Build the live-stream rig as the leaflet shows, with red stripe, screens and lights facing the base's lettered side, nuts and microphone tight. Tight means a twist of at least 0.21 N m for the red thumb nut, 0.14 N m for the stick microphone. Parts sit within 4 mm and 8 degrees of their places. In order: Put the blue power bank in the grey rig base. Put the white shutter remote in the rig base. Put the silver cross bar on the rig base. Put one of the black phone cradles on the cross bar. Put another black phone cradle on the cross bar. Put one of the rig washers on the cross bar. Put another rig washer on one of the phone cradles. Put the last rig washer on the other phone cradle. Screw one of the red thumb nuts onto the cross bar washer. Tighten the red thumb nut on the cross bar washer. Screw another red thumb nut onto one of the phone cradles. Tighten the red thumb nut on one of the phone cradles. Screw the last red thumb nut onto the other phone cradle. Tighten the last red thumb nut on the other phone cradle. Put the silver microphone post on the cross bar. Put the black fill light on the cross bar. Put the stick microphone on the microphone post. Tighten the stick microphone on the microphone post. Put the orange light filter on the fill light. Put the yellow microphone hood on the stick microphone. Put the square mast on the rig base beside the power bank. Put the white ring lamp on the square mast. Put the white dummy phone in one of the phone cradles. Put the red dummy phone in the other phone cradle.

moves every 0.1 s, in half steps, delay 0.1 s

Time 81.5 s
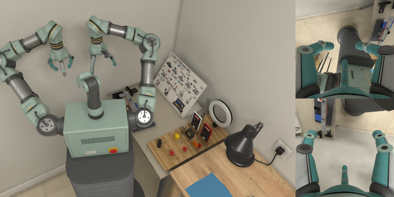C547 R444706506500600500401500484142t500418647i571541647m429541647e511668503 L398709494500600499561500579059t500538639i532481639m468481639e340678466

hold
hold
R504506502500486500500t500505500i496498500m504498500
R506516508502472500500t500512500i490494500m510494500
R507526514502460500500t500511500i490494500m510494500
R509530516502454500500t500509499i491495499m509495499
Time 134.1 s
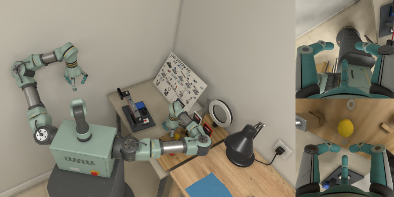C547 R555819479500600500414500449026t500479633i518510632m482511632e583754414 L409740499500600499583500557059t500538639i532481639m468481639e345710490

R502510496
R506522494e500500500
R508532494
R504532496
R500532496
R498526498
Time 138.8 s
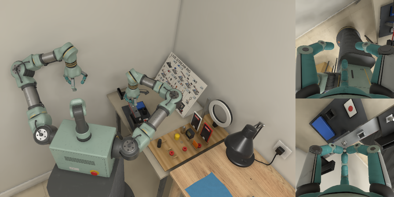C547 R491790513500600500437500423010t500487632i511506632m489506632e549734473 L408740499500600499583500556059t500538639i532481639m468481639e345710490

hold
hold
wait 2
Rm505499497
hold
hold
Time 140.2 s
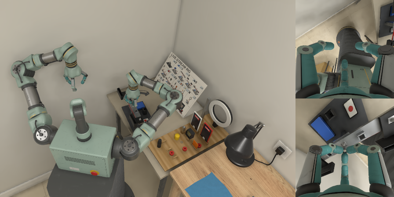C547 R491791512500600500437500422010t500487632i511506632m489506632e549735473 L409740499500600499583500557059t500538639i532481639m468481639e345710490

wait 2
R502504498500494500500
R504508500500488500500
R506512500502484500500
R506514500502484500500
R504510500
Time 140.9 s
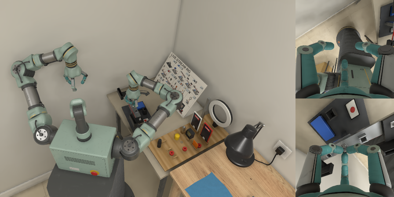C547 R492793513500600500442500419010t500487632i511506632m489506632e549736472 L409740499500600499583500557059t500538639i532481639m468481639e345710490

R500506500500494500500
R498502500
R496502498
R496502498
R498502498
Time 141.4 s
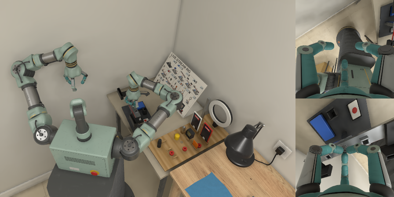C547 R492795513500600500445500416010t500487632i511506632m489506632e550737473 L409740499500600499583500557059t500538639i532481639m468481639e345710490

R500504498
hold
R502502496
hold
hold
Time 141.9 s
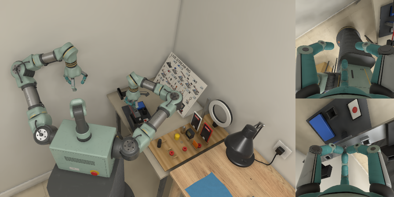C547 R491795513500600500445500416010t500487632i511506632m489507632e550738473 L409740499500600499583500557059t500538639i532481639m468481639e345710490

R500500498
hold
hold
hold
R500504498
R500512498
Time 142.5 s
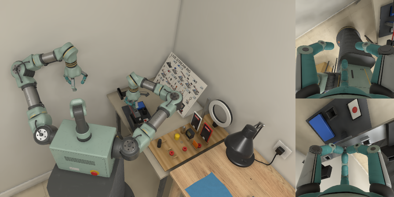C547 R491796513500600500445500416010t500487632i511507632m489507632e550738473 L409740499500600499583500557059t500538639i532481639m468481639e345710490

R500512498
Rt500502499i497498498m504498497
Rt500501499i499499499m501499499
Rt500499500i501500500m499500500
Rt500498500i502501500m498501500
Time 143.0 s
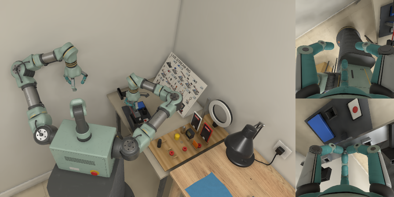C547 R491798513500600500445500416010t500487632i512507632m489506632e550739473 L409740499500600499583500557059t500538639i532481639m468481639e345710490

Rt500496500i503502500m497502500
Rt500496500i504502500m496503500
Rt500497500i503502500
hold
hold
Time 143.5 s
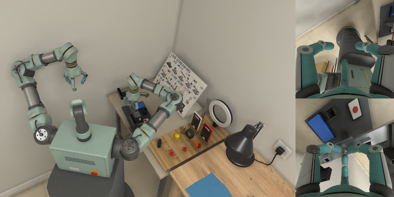C547 R491798513500600500445500416019t500482632i514508632m485509632e550739473 L409740499500600499583500557059t500538639i532481639m468481639e345710490

Ri502502501
hold
Ri502502501
hold
Ri503502501
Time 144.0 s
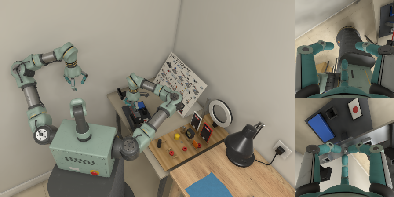C547 R491798513500600500445500416020t500482632i515509632m484509632e550739473 L409740499500600499583500557059t500538639i532481639m468481639e345710490

hold
hold
R502500496i503501502
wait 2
Rt500505501i497498501m504497501
Rm504497500
Ri496498500m504497500
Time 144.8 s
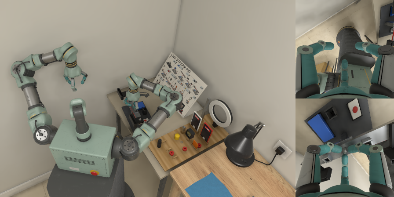C547 R491798513500600500445500416016t500484633i514508633m486508633e550739473 L409740499500600499583500557059t500538639i532481639m468481639e345710490

Rt500505500i495498500m505497500
Rt500505500i495498500
Rt500505500i495497500m505497500
Rt500501499i499499499m501499499
Rt500502498i496498497m504498497
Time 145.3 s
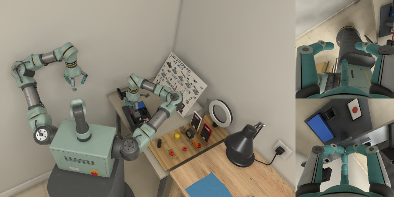C547 R492798513500600500445500416005t500490634i510506634m490505634e550739473 L409740499500600499583500557059t500538639i532481639m468481639e345710490

Rt500503497i495497495m505497496
Rm505497496
hold
R500494500t500502498i497498497m504498497
R500492500500506500500
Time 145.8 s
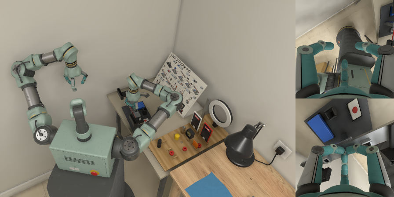C547 R492798513500600500445500416005t500490633i510506633m491505633e550739473 L409740499500600499583500557059t500538639i532481639m468481639e345710490

R500492500500516500500
R500494498500522500500i496497497
R500498498i495497497
Rt500502499m505497497
hold
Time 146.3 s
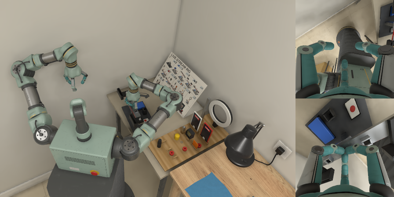C547 R492798513500600500437500422004t500491632i509505632m491506633e550739473 L409740499500600499583500557059t500538639i532481639m468481639e345710490

Rt500501499i498499499m502498498
Rt500499500i501500500m499500500
Rt500498500i502501500m498501500
Rt500497500i503502500m498502500
Rt500496500i503502500m497502500
Rt500493500i505503500m495503500
hold
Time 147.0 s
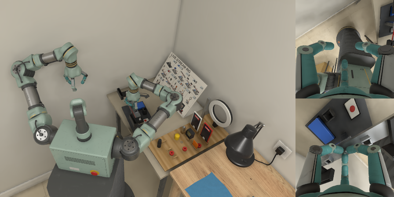C547 R492798513500600500437500423012t500487632i512507632m488507633e550739473 L409740499500600499583500557059t500538639i532481639m468481639e345710490

hold
Ri502502501
Rt500499501i503502502
hold
Ri503502501
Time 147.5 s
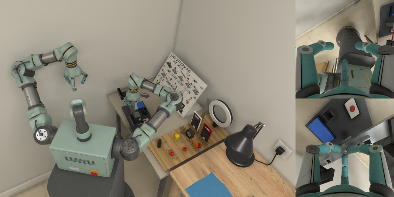C547 R492798513500600500437500423020t500481633i515508632m484509633e550739473 L409740499500600499582500557059t500538639i532481639m468481639e345710490

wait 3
R500500496
hold
Ri503502502
Rt500505500i498500502m504497500
Rt500506500i497499501
Ri496498500m505497500
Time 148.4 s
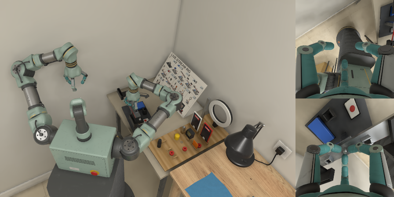C547 R491798513500600500437500422017t500484633i515508633m486508633e550739473 L409740499500600499583500557059t500538639i532481639m468481639e345710490

Rt500505500i495497500m505497500
Rt500505500i495497500m505497500
Rt500505500i495497500m505497500
Rt500502498i497498497m502499498
Rt500504495i495497494m505497495
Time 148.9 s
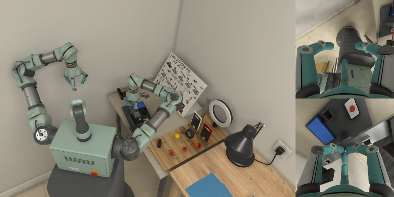C547 R492798513500600500437500422007t500489635i511506635m491505634e550740473 L409740499500600499583500557059t500538639i532481639m468481639e345710490

hold
R500496498t500504497i495497496
R500492498502502500500m504498497
R500492498502512500500
R500494498500522500500
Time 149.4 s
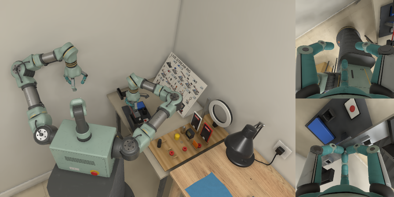C547 R492798513500600500436500423007t500488633i511507633m491505633e550740473 L409740499500600499582500557059t500538639i532481639m468481639e345710490

R500496498500522500500
R500498498
hold
Rt500503498i497497497m503498498
Rt500501499i499499499m501499499
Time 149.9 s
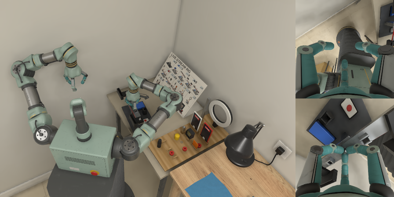C547 R492798513500600500428500430007t500488633i510507633m491506633e550740473 L409740499500600499583500556059t500538639i532481639m468481639e345710490

Rt500499500i501500500m499500500
Rt500498500i502501500m498501500
Rt500496500i503502500m497502500
Rt500495500i504503500m496502500
Rt500495500i504502500m495503500
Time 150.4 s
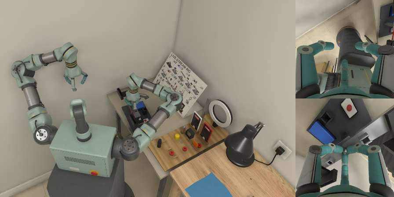C547 R492798513500600500429500430012t500485633i513508633m489507633e550740473 L409740499500600499583500557059t500538639i532481639m468481639e345710490

hold
hold
Ri503501501
hold
hold
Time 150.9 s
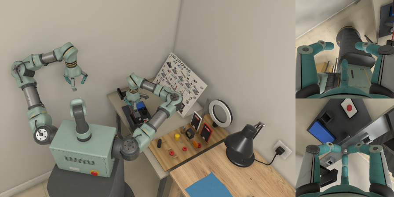C547 R492798513500600500428500430020t500481633i515509632m484509633e550740473 L409740499500600499582500557059t500538639i532481639m468481639e345710490

Ri503501501
hold
R500488496
R500468496
R500454496
R500450498i500501500
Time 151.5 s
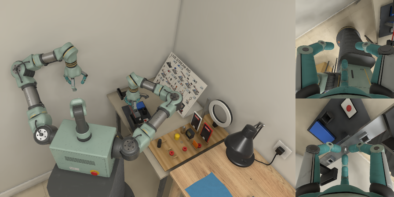C547 R492795513500600500428500430022t500481633i517510633m484510633e550739473 L409740499500600499583500557059t500538639i532481639m468481639e345710490

R500462498i499500500
hold
R500490498
hold
hold
hold
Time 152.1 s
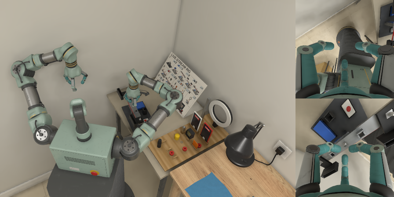C547 R492789513500600500429500430022t500481633i517510633m484510633e549735472 L409740499500600499583500557059t500538639i532481639m468481639e345710490

Re500530508
Re499550514
Re499566516
Re495566516
Re491562517
Re491562515
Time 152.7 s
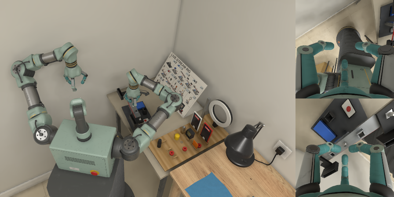C547 R492789513500600500429500430022t500481633i517510633m484510633e549744474 L409740499500600499583500557059t500538639i532481639m468481639e345710490

hold
Re492532508
hold
hold
hold
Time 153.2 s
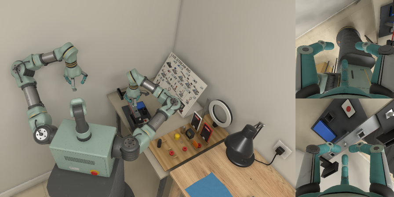C547 R492789513500600500429500430022t500481633i517510633m484510633e548752476 L409740499500600499582500557059t500538639i532481639m468481639e345709490

hold
R531496480500512500500e531488474
R566496460502524500500
R599494441502536500500
R612496430502542500500
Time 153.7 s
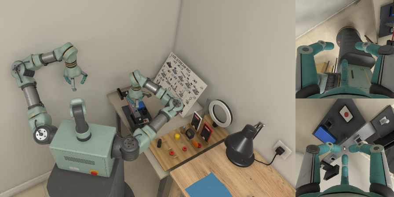C547 R498789509500600501423501436022t500481633i517510633m484510633e552751473 L408741499500600499583500557059t500538639i532481639m468481639e345710490

R618496426500546500500
R618498426500548500500
R618498428500548498500
R616498428502548498500
R616498428502546498500
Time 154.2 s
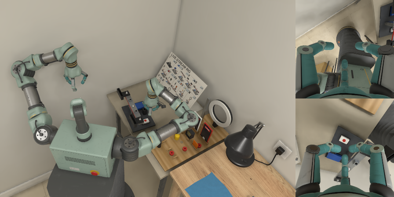C547 R523789494501600502406501465022t500481633i517510633m484510633e570753451 L409740499500600499583500557059t500538639i532481639m468481639e345710490

R616498426502546498500
R618496426500546498500
R616498428500546498500
R614504430500548498500
R609514432502548498500
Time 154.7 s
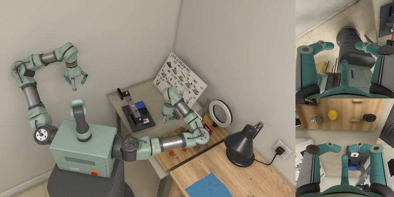C547 R548789479502600502400502499022t500481633i517510633m484510633e581753424 L409740499500600499583500557059t500538639i532481639m468481639e345710490

R599532439502548498500
R587552445502548498500
R572578454502546498500
R558596461502544498500
R543602472502538500500
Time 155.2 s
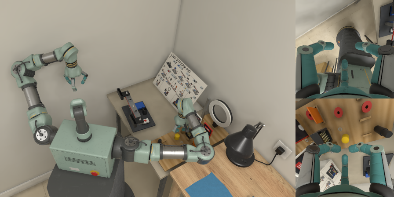C547 R568800467504600502406503534022t500481633i517510633m484510633e583754401 L409740499500600499583500556059t500538639i532481639m468481639e345710490

R529598478502528500500
R515578487502518500500
R504558494
R498532498
hold
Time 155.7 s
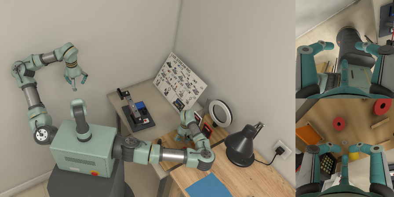C547 R573818464504600503413502549022t500481633i517510633m484510633e583754393 L409740499500600499583500557059t500538639i532481639m468481639e345710490

R498500498
hold
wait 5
R496496500
hold
hold
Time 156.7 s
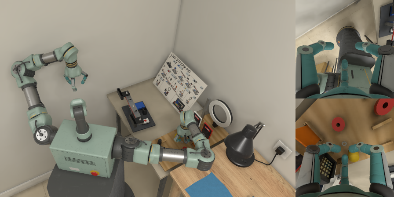C547 R573819464504600503413502549022t500481633i517510633m484510633e583754393 L409740499500600499583500557059t500538639i532481639m468481639e345710490

hold
hold
R500510498
R502522500500498498500
R502534498
R500534500
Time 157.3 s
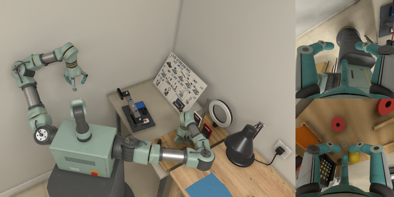C547 R574822464505600503413503549022t500481633i517510633m484510633e583754394 L409740499500600499583500557059t500538639i532481639m468481639e345710490

R498530498
R498526498
R498516498
hold
hold
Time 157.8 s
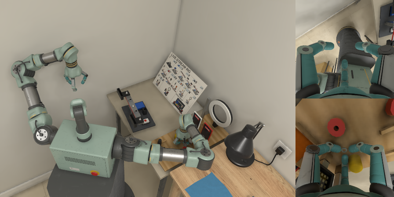C547 R574828464505600503412503548022t500481633i517510633m484510633e583755395 L409740499500600499583500556059t500538639i532481639m468481639e345710490

Rt500504500i496498500m504497500
Rt500505500i495497500m505497500
Rt500505500
Rt500505500i496497500m505497500
Rt500505500i496498500m505497500
Rt500502499i498499500m503498499
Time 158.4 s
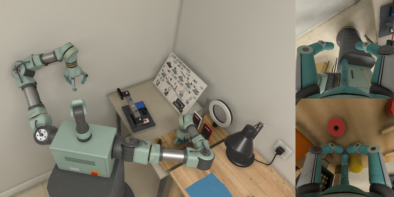C547 R574828465505600503412503548010t500487633i512507633m489506633e583755395 L409740499500600499582500557059t500538639i532481639m468481639e345710490

Rt500502497i497498497m503498496
Rt500503496i495497496m506497495
hold
Rm505497496
hold
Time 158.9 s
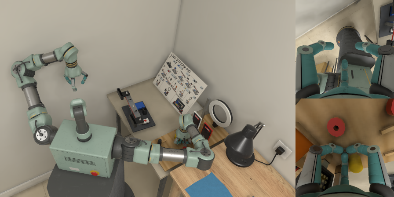C547 R574828465505600503412503548010t500487633i512506633m489506633e583755395 L409740499500600499583500557059t500538639i532481639m468481639e345710490

hold
R498490498
R498482498
R498466498
R498450498
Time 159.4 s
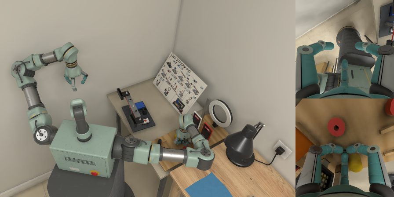C547 R574827465505600503412503548010t500487633i512506633m489506633e583755394 L409740499500600499583500556059t500538639i532481639m468481639e345710490

R498422498
R496396500
R490378507500498500500
R477380515500494500500
R448408539500484500500
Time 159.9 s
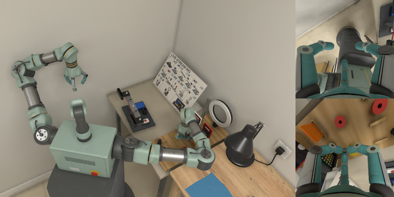C547 R573811465505600503412503548010t500487633i512506633m489506633e583754394 L409740499500600499583500557059t500538639i532481639m468481639e345710490

R421440560500476500500
R402464575500470500500
R396474582500468500500
R394476582500466500500
R394476582500466500500
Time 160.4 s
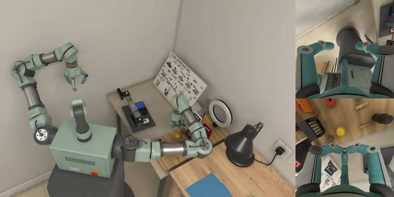C547 R558797477504600504406503533010t500487633i512506633m489506633e583757413 L409740499500600499583500557059t500538639i532481639m468481639e345710490

R394476582500468500500e467494634
R394476582500468500500
R394476582500468500500
R394476582500466500500
R394478582500466500500e438472613
